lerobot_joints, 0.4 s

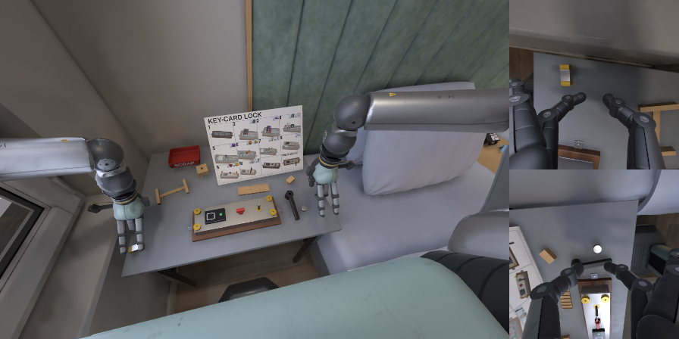R joints 114 59 -120 126 -76 4 -26, 422 -295 137, -1 -1 -100, -100 -1 1, 30, tips 0 -25 145, 23 102 129, 0 23 147, -23 100 132. L joints 112 44 -135 113 -71 2 -23, 449 339 72, -8 21 -97, 100 7 -7, 25, tips 0 22 145, 23 -101 131, 0 -20 147, -23 -101 131. Torso joints 649. Base. Camera 136 -12 655, 62 -13 -77, -20 -98 0
{"right_j1.pos": 114.1, "right_j2.pos": 59.4, "right_j3.pos": -119.8, "right_j4.pos": 126.3, "right_j5.pos": -76.3, "right_j6.pos": 4.4, "right_j7.pos": -26.3, "right_grip.pos": 24, "right_thumb_x.pos": 0.0, "right_thumb_y.pos": -25.1, "right_thumb_z.pos": 145.0, "right_index_x.pos": 23.0, "right_index_y.pos": 102.5, "right_index_z.pos": 129.2, "right_middle_x.pos": 0.0, "right_middle_y.pos": 22.8, "right_middle_z.pos": 146.9, "right_ring_x.pos": -23.0, "right_ring_y.pos": 99.5, "right_ring_z.pos": 131.9, "left_j1.pos": 112.2, "left_j2.pos": 44.4, "left_j3.pos": -135.0, "left_j4.pos": 113.4, "left_j5.pos": -70.5, "left_j6.pos": 1.8, "left_j7.pos": -23.2, "left_grip.pos": 20, "left_thumb_x.pos": 0.0, "left_thumb_y.pos": 22.4, "left_thumb_z.pos": 145.2, "left_index_x.pos": 23.0, "left_index_y.pos": -100.6, "left_index_z.pos": 131.0, "left_middle_x.pos": 0.0, "left_middle_y.pos": -19.9, "left_middle_z.pos": 146.5, "left_ring_x.pos": -23.0, "left_ring_y.pos": -100.6, "left_ring_z.pos": 131.0, "t1.pos": 648.8, "forward.pos": 0.0, "left.pos": 0.0, "turn_left.pos": 0.0}

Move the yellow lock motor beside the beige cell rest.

{"right_j1.pos": 113.7, "right_j2.pos": 58.3, "right_j3.pos": -119.8, "right_j4.pos": 125.1, "right_j5.pos": -76.1, "right_j6.pos": 4.7, "right_j7.pos": -26.4, "right_grip.pos": 24, "right_thumb_x.pos": 0.0, "right_thumb_y.pos": -25.0, "right_thumb_z.pos": 145.1, "right_index_x.pos": 23.0, "right_index_y.pos": 102.5, "right_index_z.pos": 129.1, "right_middle_x.pos": 0.0, "right_middle_y.pos": 22.7, "right_middle_z.pos": 146.9, "right_ring_x.pos": -23.0, "right_ring_y.pos": 102.9, "right_ring_z.pos": 128.7, "left_j1.pos": 111.6, "left_j2.pos": 44.1, "left_j3.pos": -135.1, "left_j4.pos": 112.0, "left_j5.pos": -70.1, "left_j6.pos": 2.1, "left_j7.pos": -24.3, "left_grip.pos": 20, "left_thumb_x.pos": 0.0, "left_thumb_y.pos": 22.3, "left_thumb_z.pos": 145.3, "left_index_x.pos": 23.0, "left_index_y.pos": -103.0, "left_index_z.pos": 129.5, "left_middle_x.pos": 0.0, "left_middle_y.pos": -20.2, "left_middle_z.pos": 146.4, "left_ring_x.pos": -23.0, "left_ring_y.pos": -103.0, "left_ring_z.pos": 129.5, "t1.pos": 648.8, "forward.pos": -36.2, "left.pos": -23.8, "turn_left.pos": 0.0}
